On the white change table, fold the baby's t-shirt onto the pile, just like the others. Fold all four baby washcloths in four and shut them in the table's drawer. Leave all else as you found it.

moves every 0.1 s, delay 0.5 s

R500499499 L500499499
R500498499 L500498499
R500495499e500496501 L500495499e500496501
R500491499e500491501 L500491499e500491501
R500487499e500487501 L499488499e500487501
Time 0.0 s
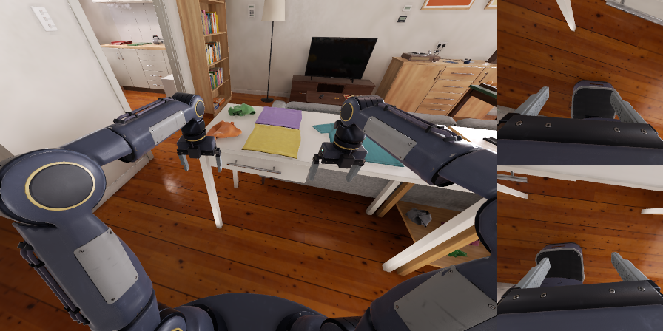C542 R567601346500600500600500494110e578540268 L459604362500600500600500494110e433542287

R500484499e500484501 L500484499e500484501
R500480499e500481501 L500480499e500481501
R500476499e500479501 L500476499e501479500
R499473499e499479501 L500473499e501479500
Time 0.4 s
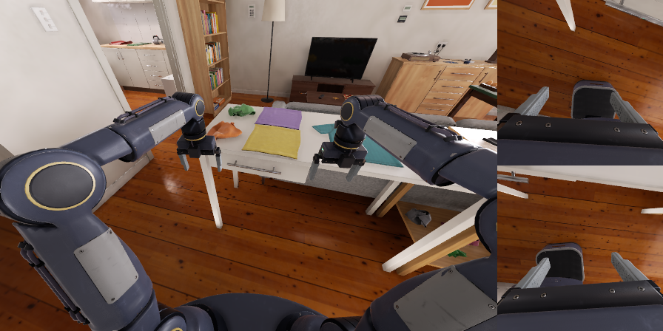C542 R567600346500600500600500494110e578541268 L459604362500600500600500494110e433543288

R499474499e499479501 L500474499e501479500
R500478499e500480501 L499478499e500480501
R500480499e500480501 L500480499e500480501
R500480499e500480501 L500480499e500480501
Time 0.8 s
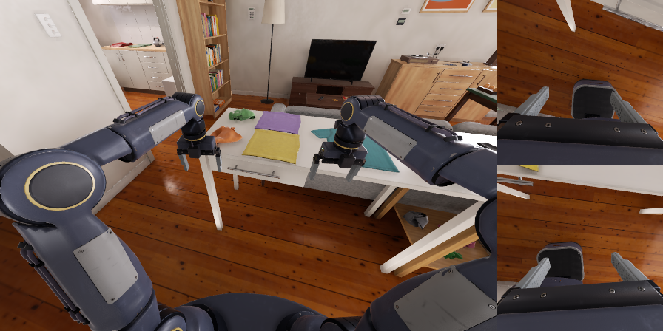C542 R567600346500600500600500494110e578540268 L459603362500600500600500494110e433542287

R500478499e500479501 L500478500e500479501
R500478499e500480501 L499478499e500480501
R500479499e500480501 L500480499e500480501
R500481499e500480501 L500481499e501480501
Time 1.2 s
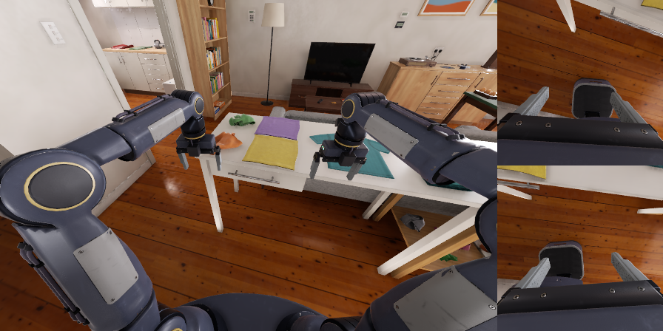C542 R567599346500600500600500494110e578540268 L459602361500600500600500494110e433542287

R500479500e500479501 L500479499e501479501
R500480499e500480501 L500479499e500480501
R500478499e500480501 L500478499e500480501
R500479499e500480501 L500479499e500480501
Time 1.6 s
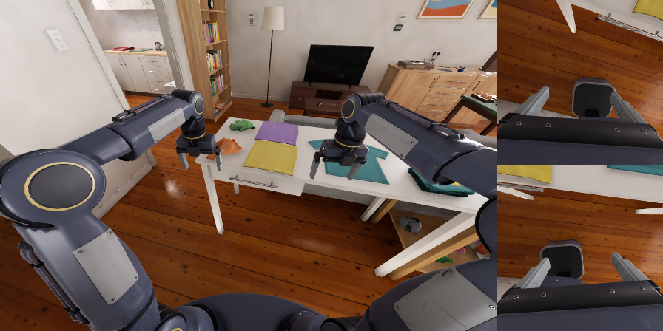C542 R567599346500600500600500494110e578540268 L459602362500600500600500494110e433542287

R499478499e499479501 L500478499e500479501
R499480499e499480501 L499480499e500480501
R500480499e500480501 L499480499e501480501
R500478499e500479501 L500478499e501479501
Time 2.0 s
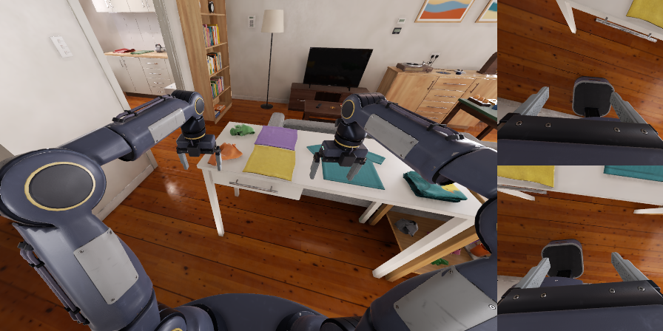C542 R567599346500600500600500494110e578542268 L459602362500600500600500494110e433543287

R500478499e500479501 L500478499e500479501
R500479499e500479501 L500479499e500479501
R500479499e500479501 L500479499e500479501
R500478499e500479501 L500478499e500479501
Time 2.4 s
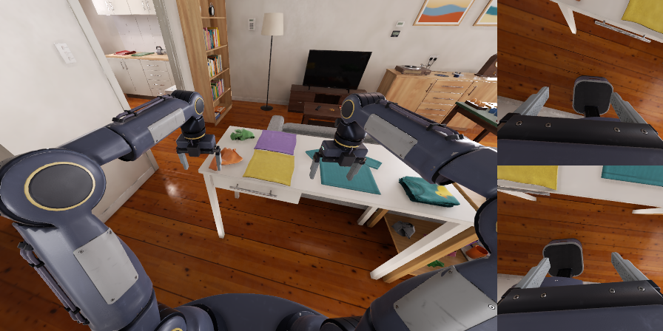C542 R567599346500600500600500494110e577542268 L459602362500600500600500494110e433543287

R500478498e500480501 L500478499e500480500
R500479498e500480500 L500479499e501480500
R500479499e500480501 L500479498e501480500
R499479499e500480501 L500480498e500480501
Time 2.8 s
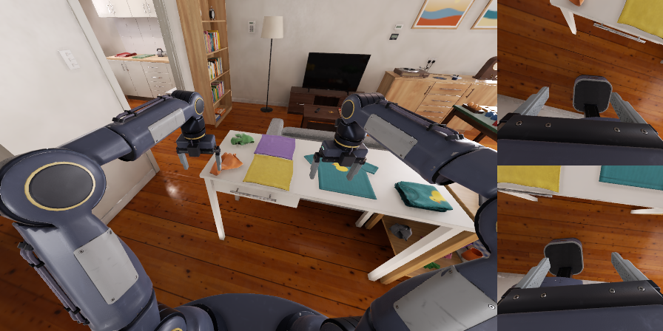C542 R567599346500600500600500494110e578540268 L459603362500600500600500494110e433542287

R499481499e500479501 L499481499e500480501
R500485499e500479501 L499485499e500480501
R500489499e500485501 L500489499e500485501
R500493499e500493501 L500493499e500493501
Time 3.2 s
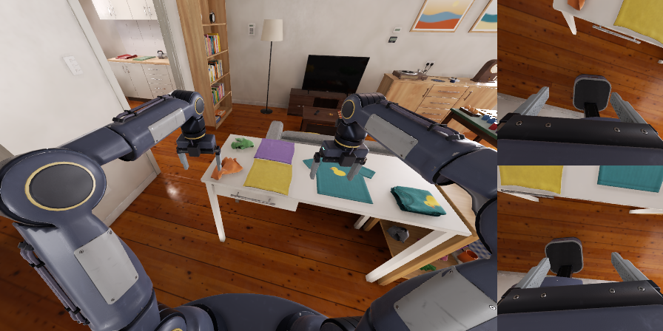C542 R567599346500600500600500494110e578540268 L459602362500600500600500494110e434542287

R500497499
hold
hold
hold
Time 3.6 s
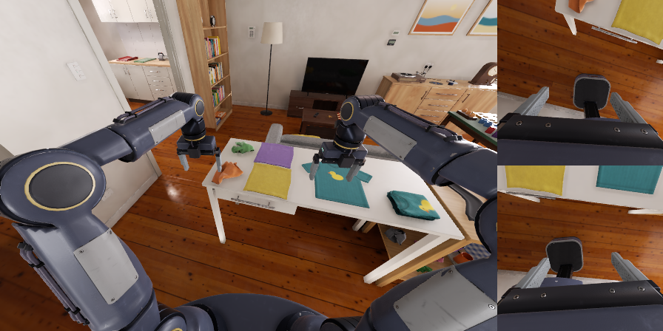C542 R567601346500600500600500494110e578540268 L459604362500600500600500494110e433542287

B501498499
B504492498
B508485496
B511477494
B514471493
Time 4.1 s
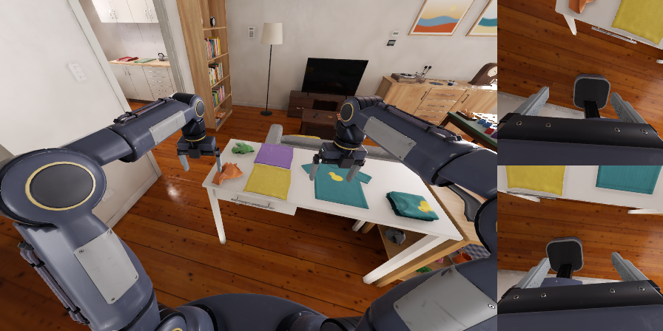C542 R567601346500600500600500494110e578540268 L459604362500600500600500494110e433542287

B518464491
B521458489
B523453488
B525449487
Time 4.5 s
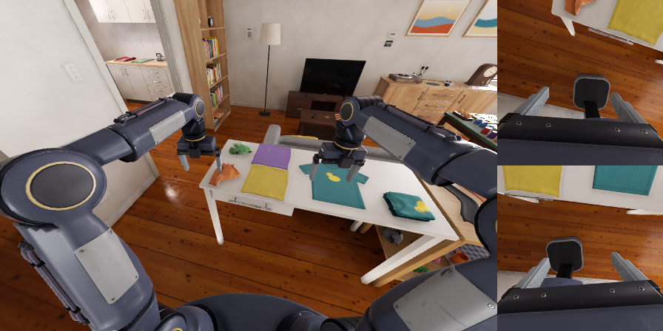C542 R567601346500600500600500494110e578540268 L459604362500600500600500494110e434542288

B527444485
B528441485
R502500499 B529440485
B530438484
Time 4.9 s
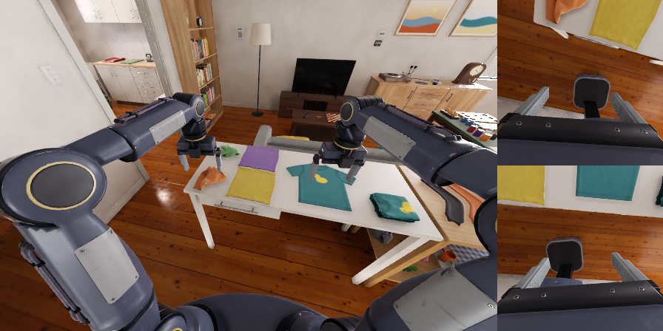C542 R567601346500600500600500494110e575540267 L459604362500600500600500494110e430542286

B530437483
B530437483
B530439484
B529441485
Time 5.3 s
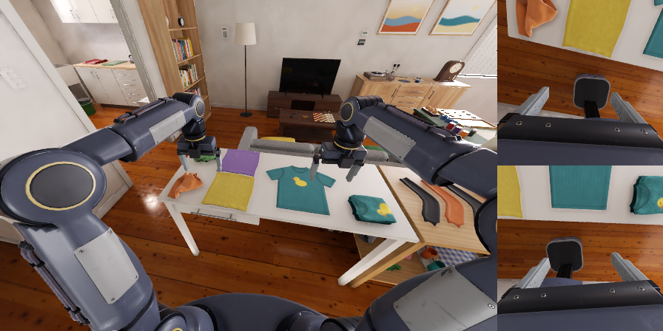C542 R567601346500600500600500494110e574540267 L459604362500600500600500494110e430542285

B527444486
B526447486
B524452487
B522456489
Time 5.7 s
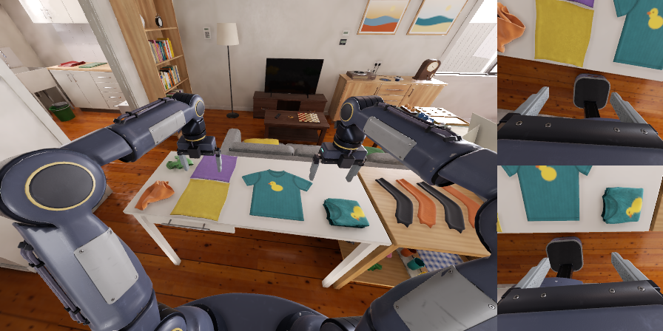C542 R567601346500600500600500494110e577540268 L459604362500600500600500494110e433542287

B518463491
B515468491
B512474493
B509481495
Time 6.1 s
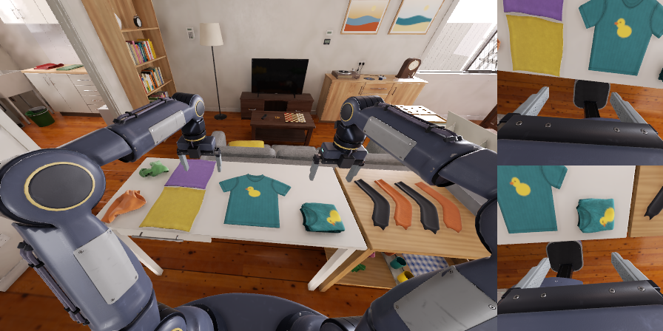C542 R567601345500600500600500494110e575540267 L459604361500600500600500494110e430542286

B506489497
hold
hold
hold
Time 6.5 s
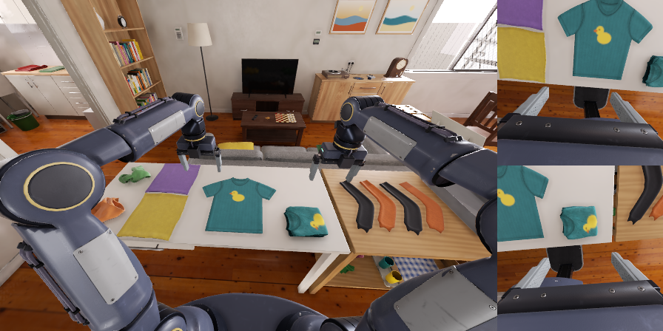C542 R567601345500600500600500494110e577540267 L459604361500600500600500494110e433542287

hold
hold
hold
hold
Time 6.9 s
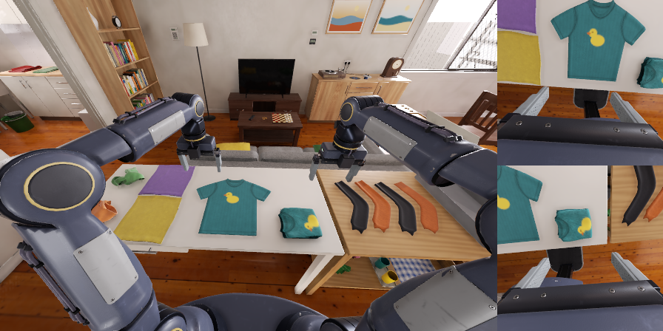C542 R567601345500600500600500494110e577540267 L459604361500600500600500494110e433542287

hold
B504503500
B513512500
B524522500
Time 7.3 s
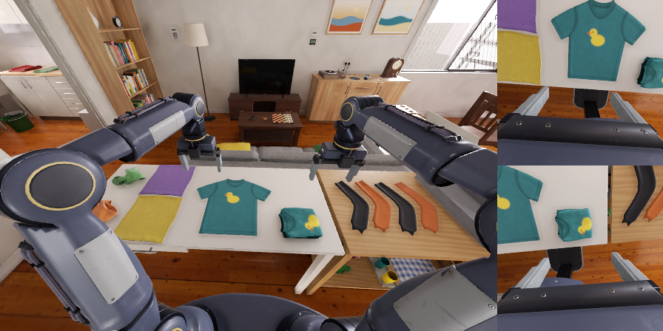C542 R567601346500600500600500494110e578540268 L459604362500600500600500494110e433542287

B533530501
B537534501
B538534501
B533529501
B524521500
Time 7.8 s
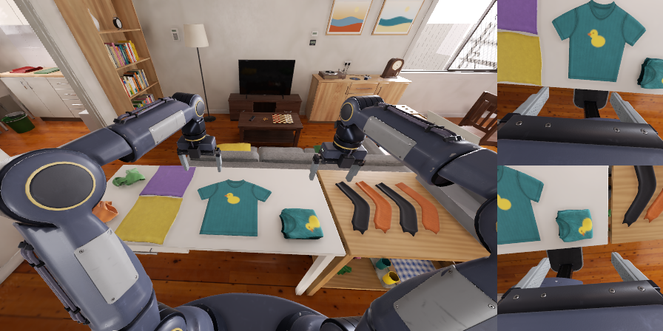C541 R567600346500600500600500494110e575541271 L459604362500600500600500494110e431542291

B512511500
hold
hold
hold
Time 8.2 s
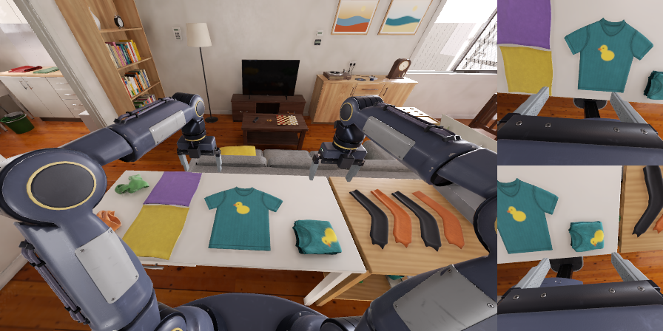C542 R567601346500600500600500494110e577540269 L459604362500600500600500494110e433542288

hold
hold
hold
hold
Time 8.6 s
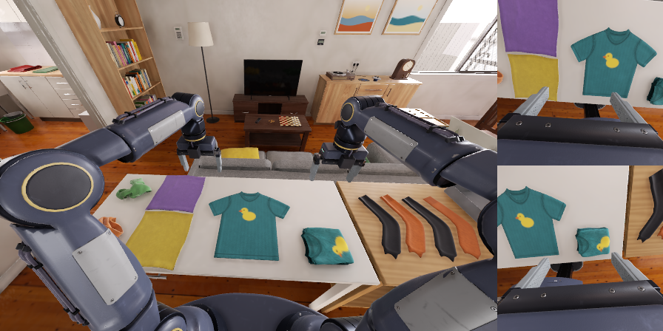C542 R567600345500600500600500494110e578540267 L459604361500600500600500494110e433542287

R494500505500504500497 L503500503500504500497
R487501513500508500500 L505501508500508500491
R480504519500512500500 L507503513500512500500
R476506522500515500487 L509504515500515500495
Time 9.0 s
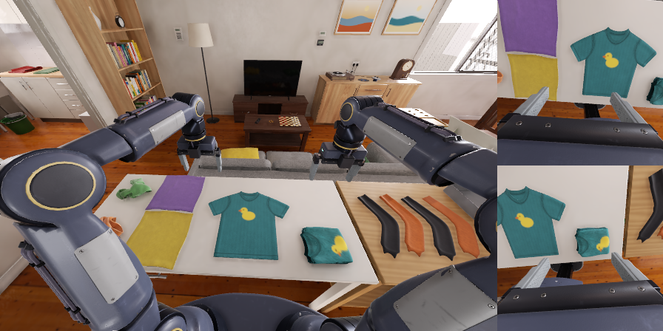C542 R567601346500600500600500494110e578540268 L459604362500600500600500494110e433542287

R476508523500516500500 L510506516500516500500
R477510523501516500494 L510509515501516500494
R477513522501516500500 L510511514501516500500
R478515520501516500495 L509513514500516500495
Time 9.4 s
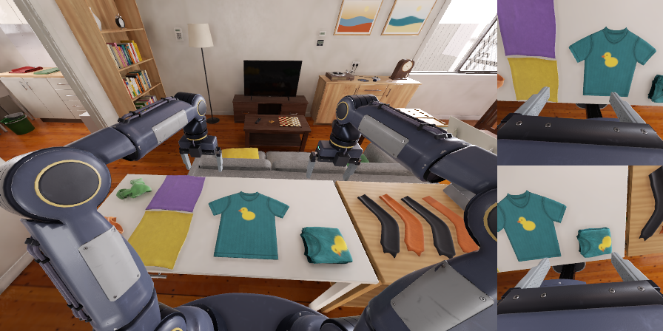C542 R564601350500600500599500486107e576541274 L460604364500600500599500486101e435544291

R480516519500516500500 L508515513500516500500
R481518519500516500494 L508517512501516500494
R482520518501516500500 L508519511501516500500
R483522516501516500495 L507520511500516500495
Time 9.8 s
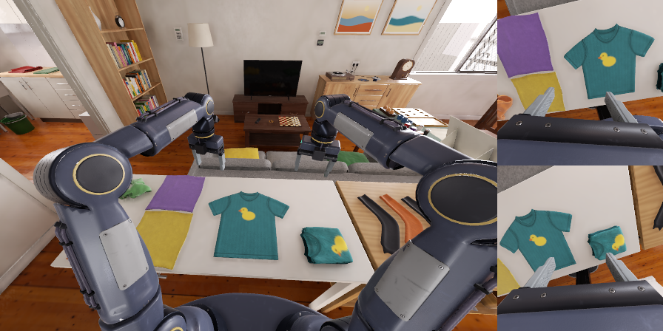C542 R552606361500600500591500459090e570545285 L466609372500600500591500459090e438547299

R483524515501516500500 L507522510500516499500
R484525514500516500494 L506523510500516499494
R486525513500516500500 L506524508500516500500
R488527512501516500494 L506527508501516500495
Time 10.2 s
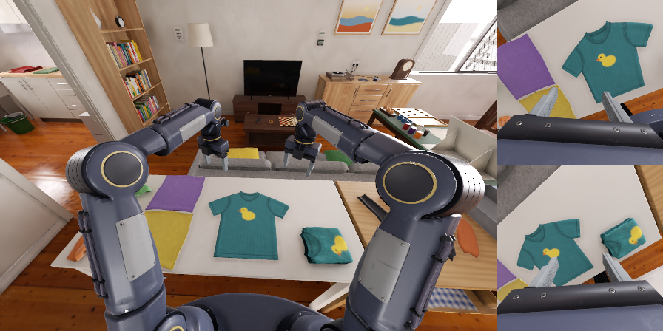C542 R544614370500600500578499438079e564549295 L469616378500600500579500438079e440552305

R489529511501516500500 L505528507501516500500
R489529509501516501495 L504527506500516500494
R490530509501516500500 L504529505500516500500
R491532508500516500494 L504531505501516500494
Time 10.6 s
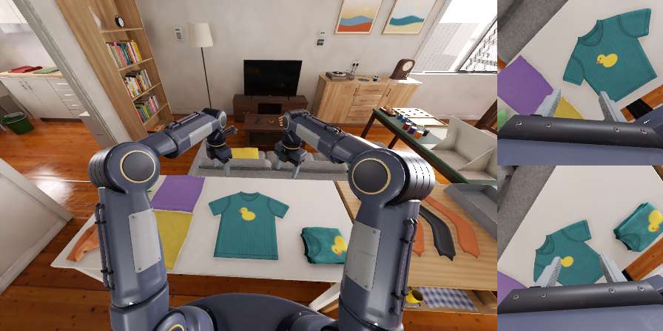C542 R537624376501600499563499422068e557554303 L472625382500600499563499423068e441557311

R492533506500516500500 L503531504501516500500
R494533505500516500495 L503531503500516500495
R495533504501516500500 L503532502500516500500
R497533503501516500494 L502532502501516500494
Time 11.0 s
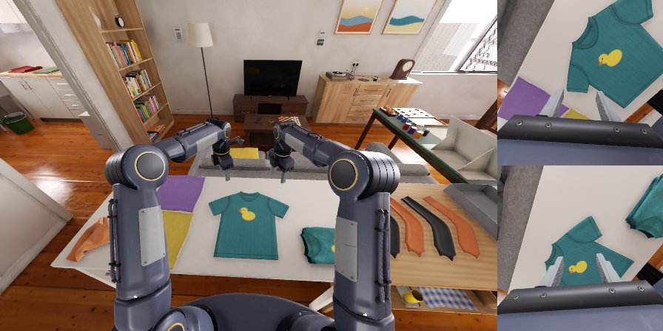C542 R532639382501600500539500408057e552560309 L474640386500600499539499408057e442562317

R498533501500516500500 L501532501501516500500
R499534501500515500500 L500533500500515500500
R499539500501509500500 L501538499500510500500
R500543499501504500500 L500542499
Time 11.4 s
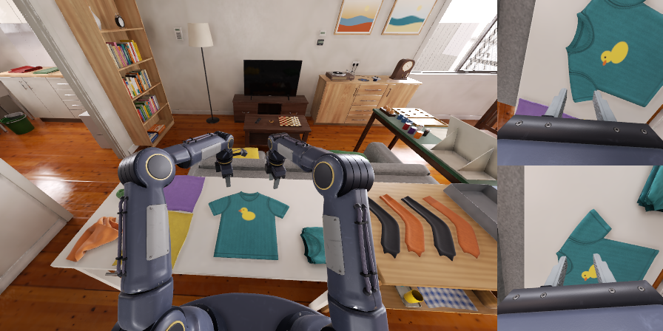C542 R529652385501600499518499402046e548566314 L475652388500600500519500402046e442569322

R500537499 L500537499
R500529499 L501530499
R500515499 L500516499
R501505499
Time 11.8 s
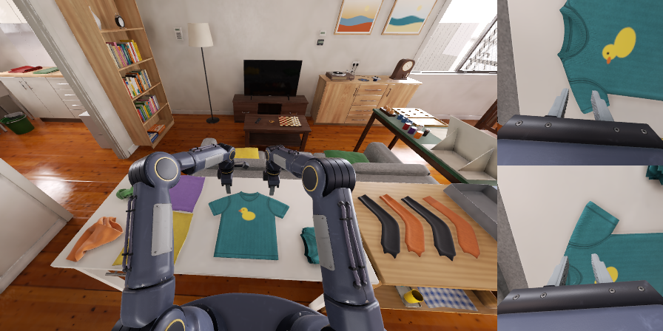C542 R528668386501600499496499400040e545573319 L476668389500600500496500400040e442576327

hold
hold
hold
hold
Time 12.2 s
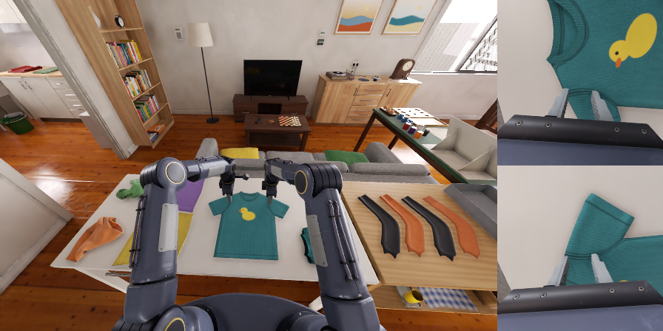C542 R528683386501600500494500400040e543580322 L476683388500600500494500400040e443583330

R500498498
L500498498
hold
R500499499
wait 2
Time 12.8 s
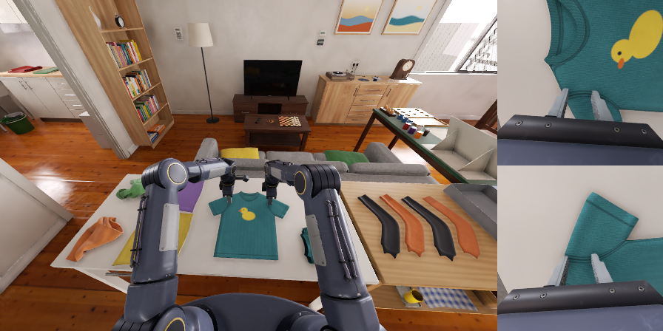C542 R528683386501600500494500400040e544580323 L476683388500600500494500400040e443583330

R500500499
R500501499 L501501499
R500502499 L501503499
R500503499 L500503499
L500502499
R501500499
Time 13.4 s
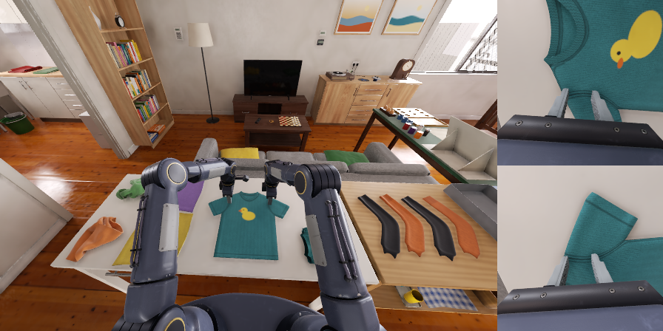C542 R528683386501600500494500400040e544580323 L476683388500600500494500400040e443582330

L500499499
hold
hold
R500500499500500500495 L500500499500500500495
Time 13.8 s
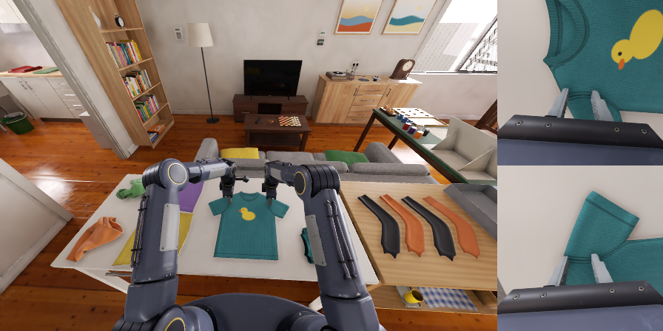C542 R528684386501600500494500400040e543580323 L476684388500600500494500400040e443583330

R500501499 L500501499
R500502499 L500503499
R500503499 L500503499
R500503499500500500495 L500502499500500500495
R500502499 L500502499
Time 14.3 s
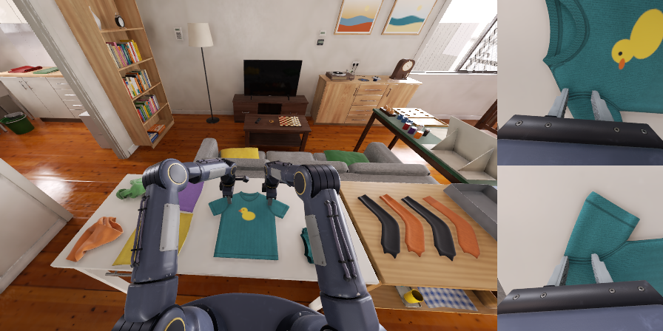C542 R528685386501600500494500400040e544580323 L476684388500600500494500400040e443583330

R500502499 L500502499
R500503499 L500502499
R500503499500500500495 L500503499500500500495
hold
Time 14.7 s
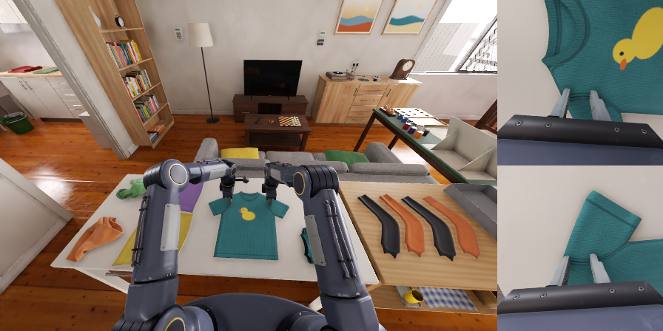C542 R528686386501600500494500400030e543581323 L476686388500600500494500400030e443584331

hold
hold
R500503498500500500495 L500502499500500500495
hold
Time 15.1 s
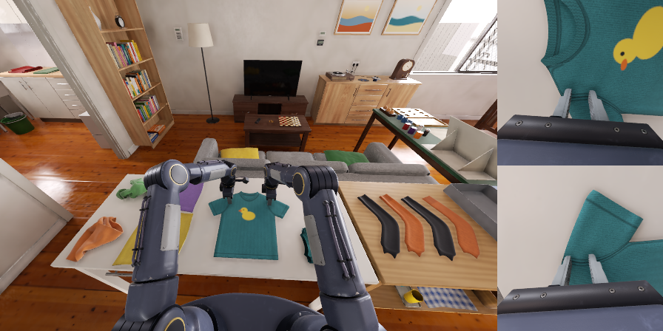C542 R528687386501600500494500400025e543582324 L476687389500600500494500400025e443585331

hold
L500503498
R500502498
L500502499
hold
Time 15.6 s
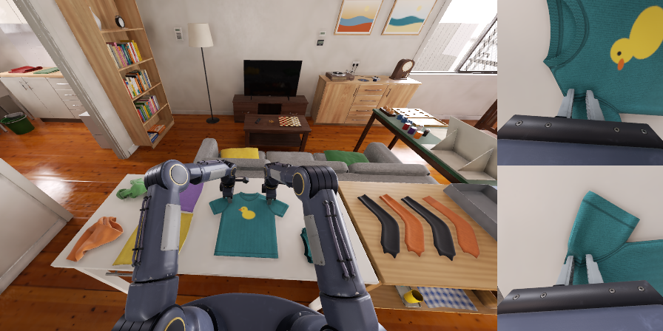C542 R528686386501600500494500400020e543582324 L476686389500600500495500400020e443585331

hold
hold
R500503498
hold
hold
hold
L500503498
R500502498
hold
R500503498 L500502498
hold
hold
hold
R500502498
hold
L500503498
R500503498
hold
L500502499
hold
L500503498
hold
hold
L500502498
R500502498
hold
hold
R500503498 L500503498
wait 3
L500502498
hold
hold
R500502498 L500503499
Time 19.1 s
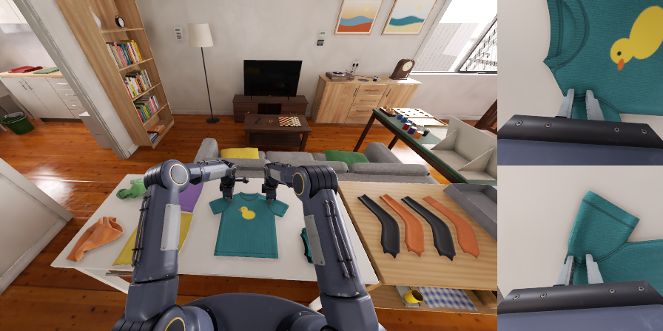C542 R528686386501600500494500400020e543582324 L476686389500600500495500400020e443585331

hold
hold
R500503498 L500502498
hold
hold
L500503498
hold
hold
R500502498500500500494 L500503498500500500494
hold
R500503498 L500502498
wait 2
L500503499
R501502498500500500495 L500503499500500500495
hold
R501503499
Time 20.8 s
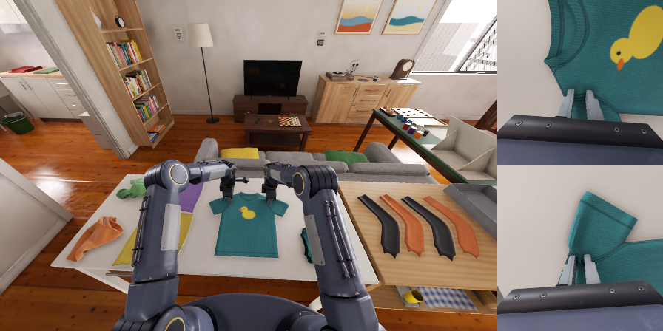C542 R528686386501600500494500400015e543582324 L476686389500600500495500400015e443585331

L500502498
R501503498500500500497 L500502498500500500497
L500503498
R501503498499500500503
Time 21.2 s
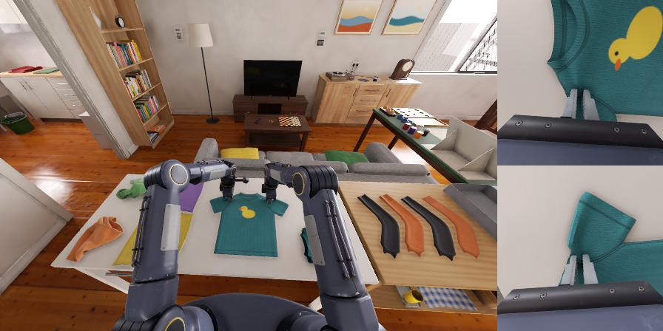C542 R528686386500600500494500400009e543582324 L476686389500600500495501400010e443585331

hold
R501502498500500500495
L500502498
R500503498
hold
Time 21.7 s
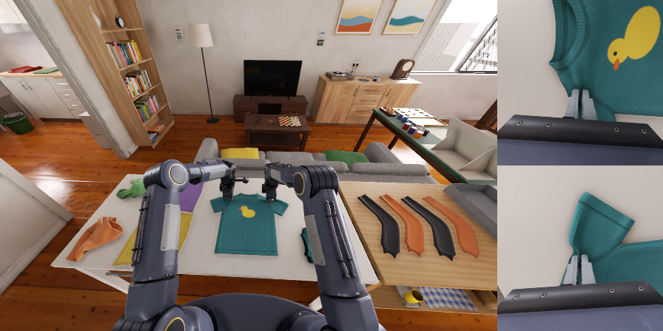C542 R528686386500600500494500400005e544582324 L476686389501600501495501400005e443585331

hold
hold
L500503498
R501502498
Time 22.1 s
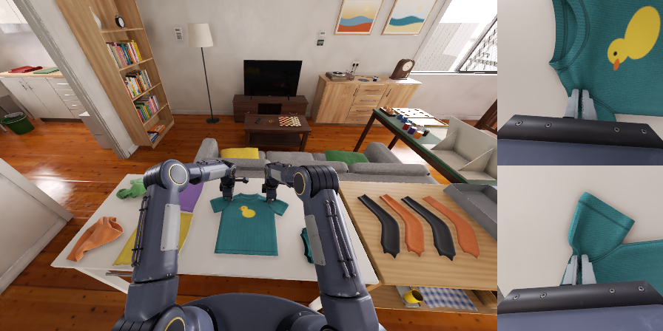C542 R528686386500600500494500400003e544582324 L476686389501600501495501400005e443585331

hold
R501503498
L500502498
hold
hold
L500503498
hold
hold
hold
L500502498
hold
R501502498
L500503498
hold
R501503498
L500502498
hold
hold
L500503498
hold
R501502498
hold
R501503498 L500502498
hold
hold
hold
L500503498
hold
hold
hold
hold
L500502498
hold
R501502498
L500503498
hold
R501503498
L500502498
hold
hold
L500503498
hold
R501502498
hold
R501503498 L500502498
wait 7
R501502498
R501501498 L500501498
R501500498 L500500498
L500499499
R500499498
R500498499 L500498499
R501497499 L500497498
R501495499 L500495499
R500491499 L500492499
R500489499 L500489499
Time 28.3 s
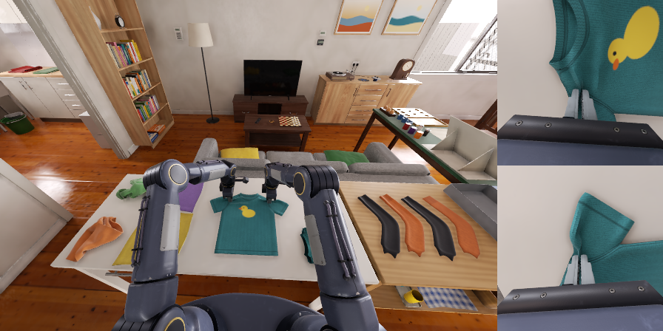C542 R528686386500600500494500400003e544581323 L476686389501600500495500400005e443584331

R500492499 L500492498
L500496499
hold
hold
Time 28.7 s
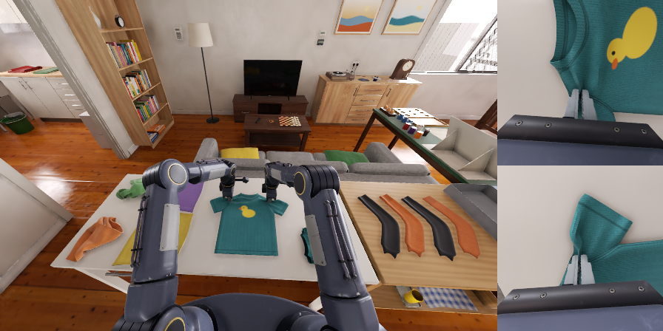C542 R528684385500600500494500400003e544580323 L476684388501600500495500400005e443583330

R501499499
hold
hold
R500498498 L500498498
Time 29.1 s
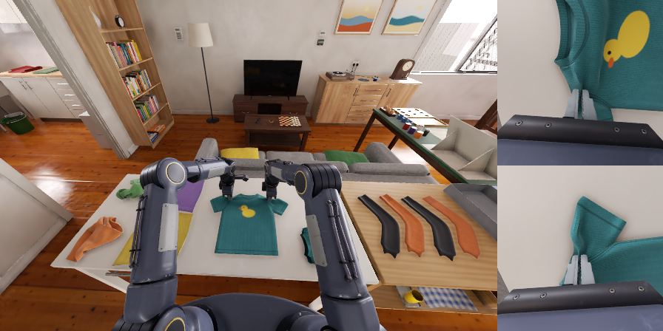C542 R528682386500600500494500400003e544579322 L476682388501600500495500400005e442582330

R500491497501499500500 L500492497
R500483495 L500483496501500501500
R500474493502499499500 L500474492502499501500
R500468492503499499500 L500468490503498500500
R499466491503498500500 L500466489503498500500
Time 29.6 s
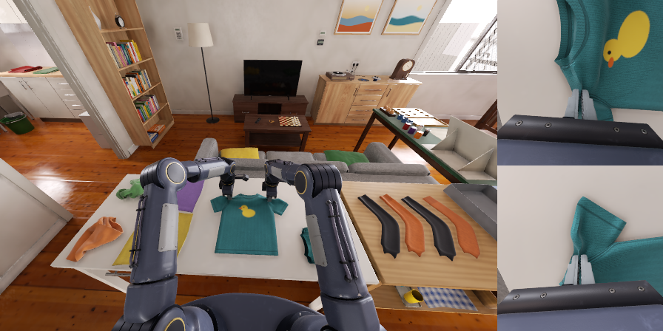C542 R528682385500600500494500400003e544579322 L476682388501600500495500400005e442582330

R500466491503498500500 L499466489503499500500
R500467492503498500500 L499468488503499500500
R500467492503498500500 L499468487503498500500
R499468492503496500500 L499468486503496501500
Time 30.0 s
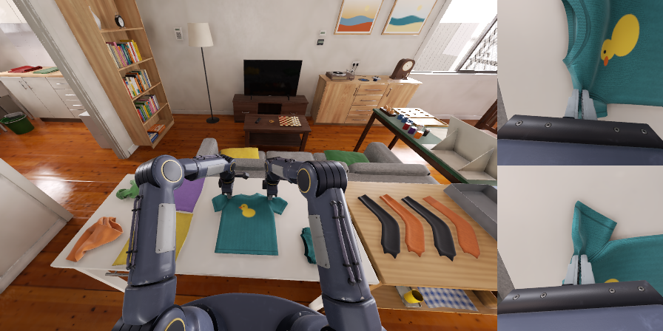C542 R528672383501600503496503400003e544570317 L476672386500600503496503400005e441574325

R498468493504495500500 L498468485503495501500
R497467492504494500500 L497467482504494501500
R496467492504493501500 L496467480504493500500
R494467492504492501500 L495467480504492500500
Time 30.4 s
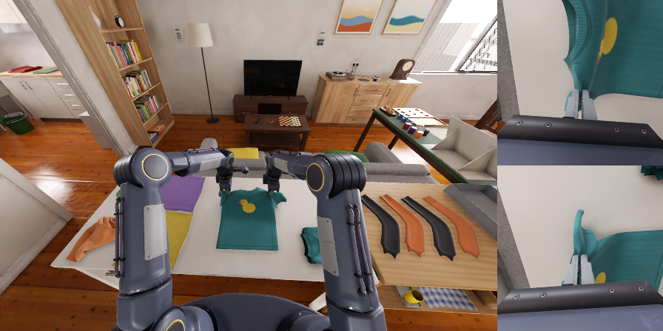C542 R528657380500600508499508400003e546560309 L475657381500600508499508400005e439563316

R493468493505492500500 L494468480504492501500
R491469493505492500500 L493469479504493501500
R490471494504493501500 L493471478504493501500
R490474496504493501500 L493474479504492501500
